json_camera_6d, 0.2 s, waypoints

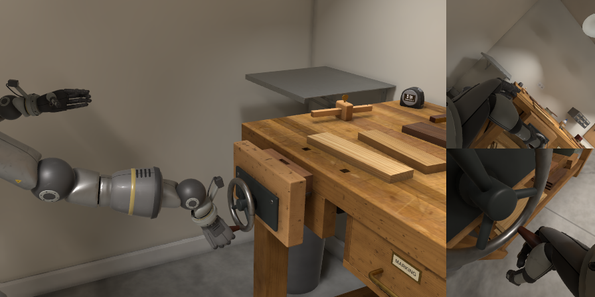R 5 232 1242, 5 36 93, 64 71 -31, 1, tips 12 11 104, 20 18 72, 5 30 56, -8 32 49, -18 31 46. L -426 -141 1338, 79 17 -59, -60 40 -69, 81, tips 13 10 103, 18 -89 104, 3 -89 105, -11 -90 102, -24 -88 86. Camera 1335, -1 -94 -35
{"right": {"position": [0.005, 0.232, 1.242], "rotation": [0.769, -0.609, 0.194, 0.637, 0.705, -0.311], "gripper": 0.001, "thumb": [0.012, 0.011, 0.104], "index": [0.020, 0.018, 0.072], "middle": [0.005, 0.030, 0.056], "ring": [-0.008, 0.032, 0.049], "little": [-0.018, 0.031, 0.046]}, "left": {"position": [-0.426, -0.141, 1.338], "rotation": [-0.121, -0.900, -0.419, -0.601, 0.402, -0.690], "gripper": 0.081, "thumb": [0.013, 0.010, 0.103], "index": [0.018, -0.089, 0.104], "middle": [0.003, -0.089, 0.105], "ring": [-0.011, -0.090, 0.102], "little": [-0.024, -0.088, 0.086]}}

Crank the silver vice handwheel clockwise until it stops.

{"right": {"position": [-0.012, 0.212, 1.271], "rotation": [0.770, -0.606, 0.197, 0.635, 0.704, -0.316], "gripper": 0.000, "thumb": [0.013, 0.011, 0.105], "index": [0.021, 0.017, 0.071], "middle": [0.006, 0.031, 0.054], "ring": [-0.008, 0.032, 0.049], "little": [-0.018, 0.031, 0.046]}, "left": {"position": [-0.427, -0.141, 1.339], "rotation": [-0.122, -0.900, -0.419, -0.601, 0.402, -0.690], "gripper": 0.081, "thumb": [0.013, 0.010, 0.103], "index": [0.018, -0.089, 0.104], "middle": [0.003, -0.089, 0.105], "ring": [-0.011, -0.090, 0.102], "little": [-0.024, -0.088, 0.086]}}
